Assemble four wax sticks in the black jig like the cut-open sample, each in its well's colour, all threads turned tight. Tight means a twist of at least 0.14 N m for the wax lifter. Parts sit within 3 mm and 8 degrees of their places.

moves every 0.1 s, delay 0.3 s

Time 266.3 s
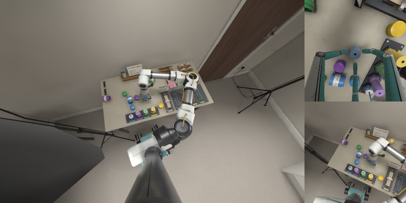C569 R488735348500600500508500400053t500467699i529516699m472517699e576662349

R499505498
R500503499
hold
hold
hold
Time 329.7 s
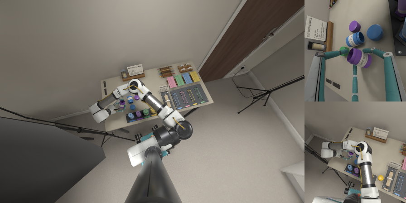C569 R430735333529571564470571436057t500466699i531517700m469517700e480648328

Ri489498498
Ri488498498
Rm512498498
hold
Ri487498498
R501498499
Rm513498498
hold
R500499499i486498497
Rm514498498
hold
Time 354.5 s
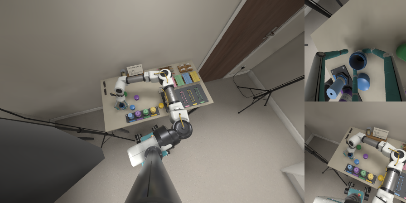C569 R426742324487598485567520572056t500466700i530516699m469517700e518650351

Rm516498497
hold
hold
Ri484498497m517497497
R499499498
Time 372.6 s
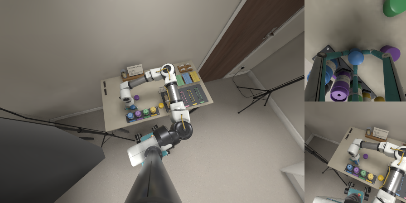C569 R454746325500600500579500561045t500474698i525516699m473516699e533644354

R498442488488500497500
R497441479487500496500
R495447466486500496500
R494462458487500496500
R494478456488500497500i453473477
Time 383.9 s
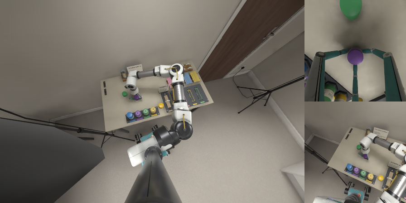C569 R463746352500600500579500561053t500468700i528516700m470517699e547645355

Rt500515496i481489494m518489495
Rt500529490i464478485m535479487
R499498498t500540485i452471477m548473478
R499491498499499500500i453471477
R500483496t500536487
R501473489497497499500m546472478
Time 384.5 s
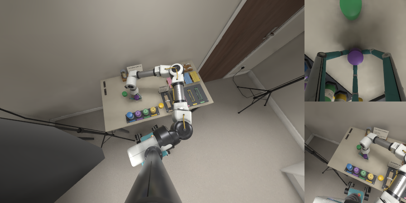C569 R463746352500600500579500561047t500471699i525516699m473516699e547645355

R503465479494496499500
R505459465491494498500e506483499
R506456455490493498500
R508456447489492497500
R508458443488492497500
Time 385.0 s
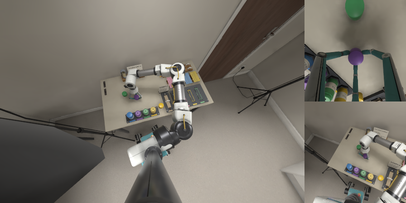C569 R463737348501600496577502563045t500474698i525516699m474516699e549641355

R509463440488493498500
R509468439488493498500
R508479444489493498500e499498500
R507491452491494498500
R504501466493496499500
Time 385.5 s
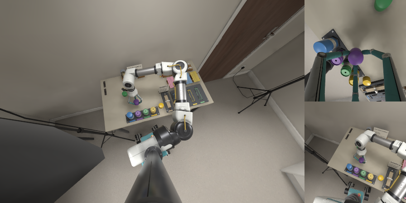C569 R467721325505598481571510570045t500474698i525516699m474516699e550636354

R503508477495497500500
R501509488t500534488i453470476m547473477
R501508494498499500500
R500506497
hold
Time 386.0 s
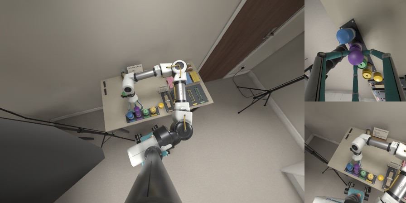C569 R470718310508596471566517573045t500474698i525516699m474516699e549637355

hold
Rt500535488i453471477m546473478
hold
hold
R499500499
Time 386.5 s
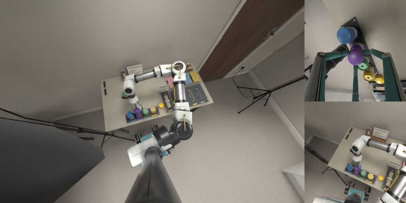C569 R470721309508595470565518573046t500473698i526516699m474517699e548639355

R498503498502500499500
R498505497
R498505497502500499500
R499505497
hold
R500502497
R500501496
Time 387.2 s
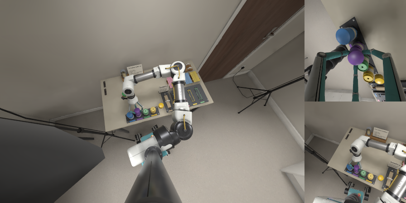C569 R470722308509595471566516574046t500473698i526517699m474517699e547639355

R500500495
R501500494
R501500493501500500500
R501500492506500501500t500535488i453469476
R502501491512500503500
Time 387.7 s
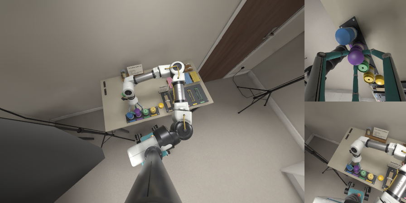C569 R470724308509595472566516574046t500473698i526517699m474517699e546640355

R502501489516500504500
R502502489518500505500
R502503490517500505500
R501503492516500504500e485478495
R500502495511500503500e489485496
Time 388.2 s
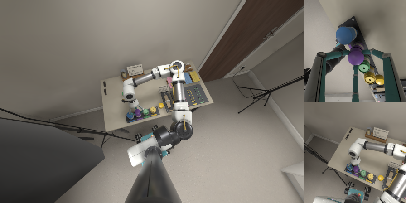C569 R470724306506598481565510575046t500473698i526516699m474517699e545636354

R499502498
R499501500
R500500500501500500500
hold
hold
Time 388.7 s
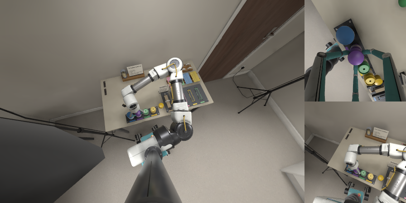C569 R470726305501600501565499576046t500473698i526516699m474517699e539629353

hold
hold
R499501499
R499503499
R499505498
R499506498
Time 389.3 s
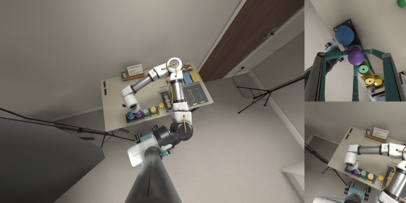C569 R471726305501600501565498576046t500473698i526516699m474517699e539629353

R500506498
R500507499t500534489
R500508499
R500509499
hold
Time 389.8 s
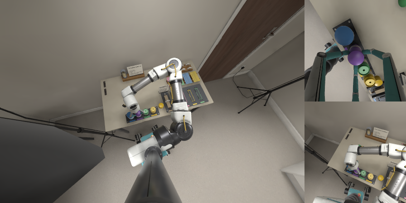C569 R470727305501600502565498576046t500473698i526516699m474517698e539630353

Rt500537486i452471477m545472479
R499504499
R499501499
R499499500
R499498499
hold
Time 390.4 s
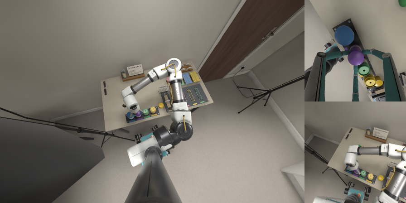C569 R470728305501600502565498576046t500473698i526517699m474517698e538630354

hold
R500499499
hold
hold
Rt500519495i475484492m524486493
Rt500501500i500500501m500500501
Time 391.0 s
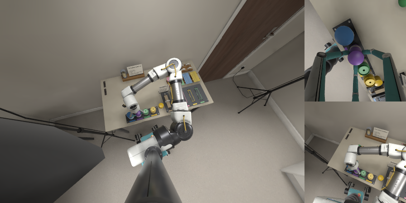C569 R470727305501600502565498576046t500473698i526517699m474517698e538630353

Rt500499500i501500500m499500500
Rt500499500i501501500m499501500
Rt500499499i501501499m499500499
Rt500498500i501501500m499501500
Rt500491501i507503500m493503500
Rt500490501
Rt500493501i505501500m496501500
hold
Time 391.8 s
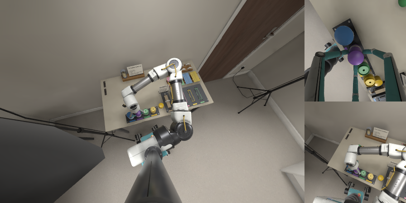C569 R471727305501600501565498576057t500467698i530519700m470519699e539630353

R499495498
R499487498
R496478503
R492471510
R483472524
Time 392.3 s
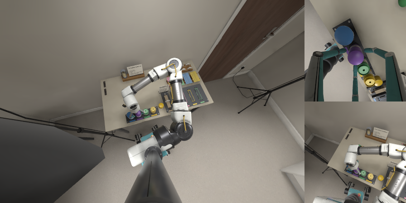C569 R470727305501600501565498576067t500460699i535520700m465520699e539630353

R472477539e504494499
R464488551e498503501
R459500556499500501500e490509501
R459511558
R459517558
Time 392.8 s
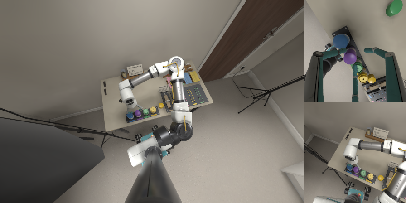C569 R463717316501600501565498576067t500460699i535520700m465520699e540626352

R459520558
R459521557
R460522557
R460523557
R464524552500500501500
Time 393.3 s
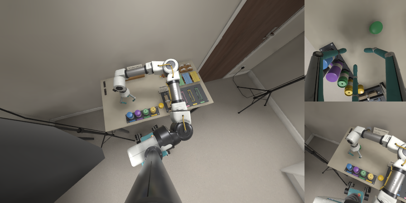C569 R448722337501600500565500576067t500460699i535520700m465520699e534631353

R469524543
R477522531
R485519519
R492515510
R496511504e495506499
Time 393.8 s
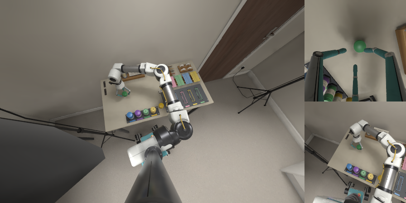C569 R433732359501600499565501576067t500460699i535520700m465520699e521642351

R498507501e498502499
R499504499
hold
hold
hold
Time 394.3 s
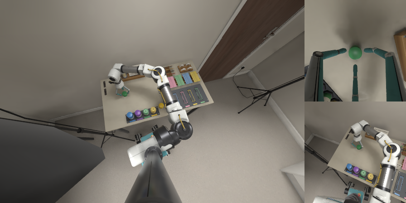C569 R430738363500600499565501576067t500460699i535520700m465520699e517646350

R500499499
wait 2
R499502499
R499505499
R499513499
R499517499
R499517499
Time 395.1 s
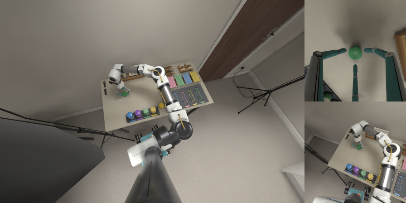C569 R430739363500600499565501576067t500460699i535520700m465520699e516646350

R499513499
R500509498
R500505498
hold
hold
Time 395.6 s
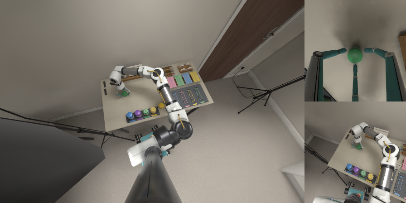C569 R430744363500600499565501576067t500460699i535520700m465520699e516649350

hold
Rt500502500i497498500m502499500
Rt500505500i496497500m504498500
Ri496497500
Rt500505500i495497500m504498500
Rt500505500i495497500m504498500
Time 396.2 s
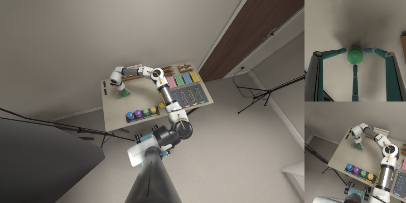C569 R430746363500600499565500576065t500461699i533519700m466520699e516650350

Rt500505500i495497500m504497500
Rt500505500i495497500m504497500
Rt500499500i499500499m504497500
Rt500513497i483490495m516491496
Rt500528491i465480486m533481487
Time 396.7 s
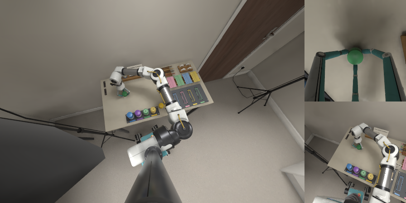C569 R430746363500600499565501576051t500468700i527516700m472516699e516650350

Rt500540485i452472477m546474478
R500492498t500538486m546473478
R503484496t500536487
R511474489498500500500t500534488i453471477m545471478
R522469481496500499500
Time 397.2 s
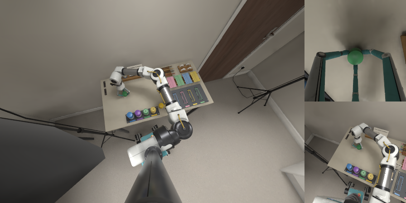C569 R430746363500600499565500576045t500472698i525515699m475517699e516650350

R535467470494500498500
R544467462493500498500
R551469456492500497500
R554470455491500497500
R555472453491500497500e550486504
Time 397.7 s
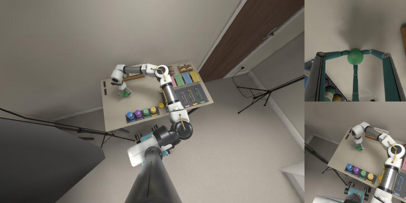C569 R438736356501600495565503576045t500472697i524515699m475516699e523645352

R554473453491500497500
R555473452491500497500
R555475453491500497500
R555477453491500497500
R554482453491500497500e547498494
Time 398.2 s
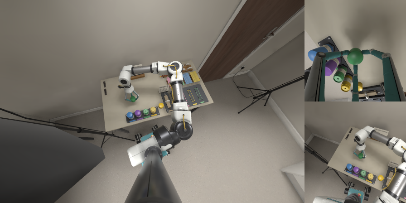C569 R462723336504599483565510575045t500472697i524515699m475516699e547638355

R548490457492500497500
R540498464494500498500
R528505474495500498500
R518509483
R509509490
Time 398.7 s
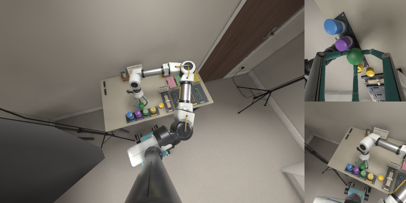C569 R483717318507596473566516573045t500472697i524515699m475516699e564637353

R504508495
R501505498499499499500
R500503499
hold
R499500498500500500500
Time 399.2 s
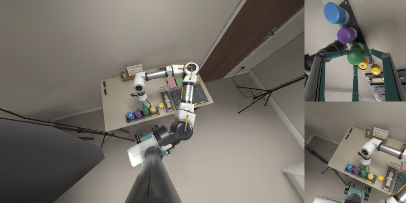C569 R488720313508595470566518573045t500472697i525515699m475516699e568639352

hold
hold
R500499499
hold
R499500499
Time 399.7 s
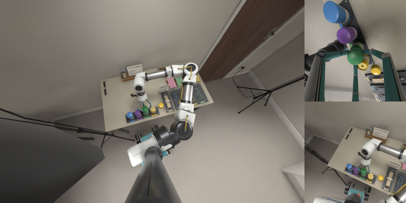C569 R488720313508595470566518573046t500472698i525515699m474517699e568640352

R499502498501500500500
R498504498
R498505498
R498505498501500499500t500534489i453472477m545470477
R499504498
hold
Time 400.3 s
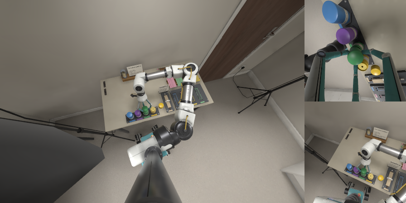C569 R487722313508595470566517573046t500471698i525515699m474517699e567640352

R500501496
R501500495
R501500494
R501499493501500501500
R501500492505500502500
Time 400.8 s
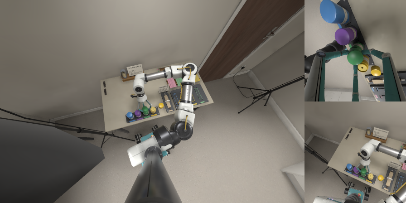C569 R487723313509595471566516573046t500471698i525515699m474516699e566641353

R501500491511500504500e502488497
R502501489516500504500
R502502489518500505500
R502503490518500504500
R501503492516500504500
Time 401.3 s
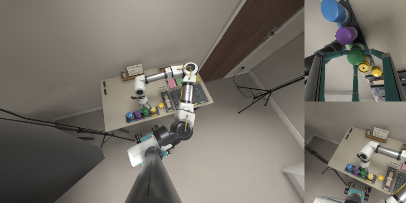C569 R488723310506598480565511575046t500471698i525515699m474516699e566637352

R500502495512500503500
R499501498
hold
R500500500m545469476
hold
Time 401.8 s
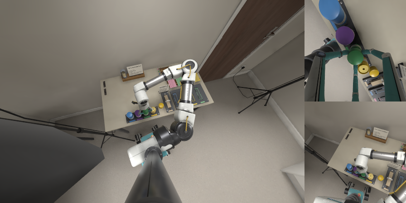C569 R488724310501600500565500576046t500471698i525515699m474516699e563632352

hold
hold
R499501499
R499503499
R499506498
R499506498
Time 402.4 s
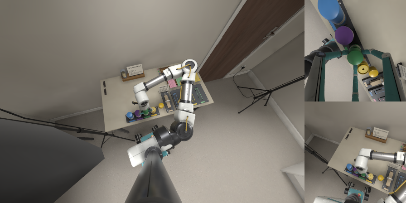C569 R488725310500600501565499576046t500471698i525515699m474516699e563632352

R500506498
R500508499
R500508499
R500509499
Rt500537487m545473479
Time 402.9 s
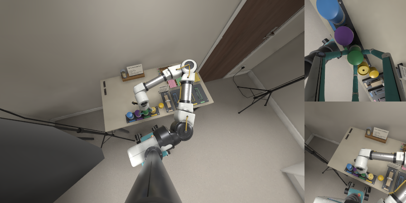C569 R488726310500600501565499576046t500471698i525515699m474516698e562633353

hold
R500505499
R500501499
R500499499
R500498499
hold
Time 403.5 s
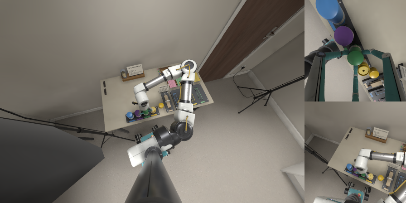C569 R488726310500600501565499576046t500472697i525515699m474517698e562633353

hold
hold
Rt500519495i475485492m524485493
Rt500499500i500500501m500500501
Ri501500500m499500500
Rt500499500i501501500m499501500
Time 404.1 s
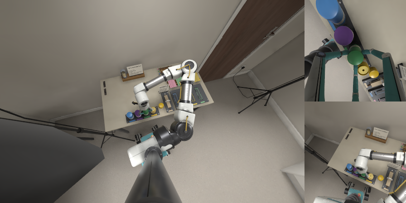C569 R488726310500600501565499576049t500470698i526516700m473518699e562633352

Rt500499500i501501499m499501499
Rt500498500i501501500m498501500
Rt500492501i508504500m494503500
Rt500492501i507504500m494502501
hold
R499499498t500498501
R499494498
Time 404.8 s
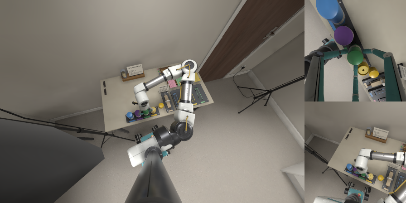C569 R488726310500600501565499576064t500462699i533520699m467521699e563633352

R499486498
R505477501500504500500
R515470506500512500500e532484490
R531471514500521500500
R549478523500530500500
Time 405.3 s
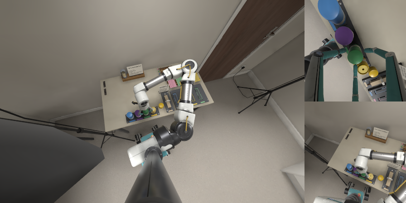C569 R488724310500600501565499576068t500460700i535521699m466521699e563632352

R562490528500535500500
R569502532500538501500
R568515531500538500500
R563528529500539500500
R550538523499535499500e558530457
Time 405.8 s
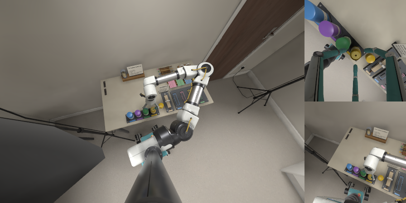C569 R507717320500600500590500544068t500460700i535521699m466521699e593633342

R533543515500528499500e536522471
R517540507500518499500
R506532502501510499500
R501523499
R499515499
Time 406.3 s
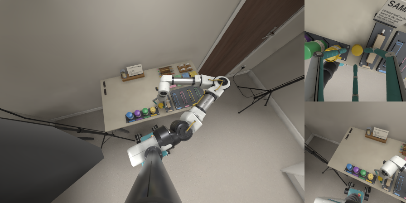C569 R525731329499600499600501501068t500460700i535521699m466521699e612644327

R500509499
R500504499
hold
hold
hold
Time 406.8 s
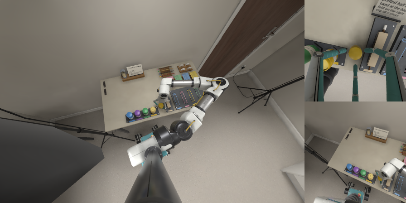C569 R526738330500600500600500497068t500460700i535521699m466521699e612645328

R499502499
R500506499
R500513499
R500518499
R500516499
R499512499
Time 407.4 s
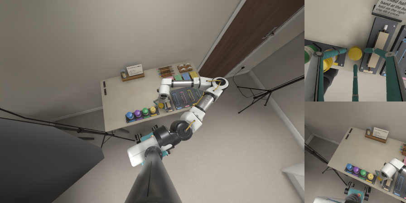C569 R526739330500600500600500497068t500460700i535521699m466521699e612646328

R499508499
R499505499
hold
R500501498
hold
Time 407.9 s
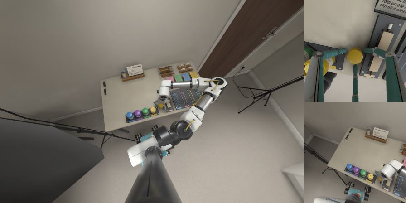C569 R526745330500600500600500497068t500460700i535521699m466521699e611648329

hold
hold
R499499499t500503500i498498500m502498500
Rt500505500i496497500m504497500
Rt500505500
Rt500505500i496498500m504497500
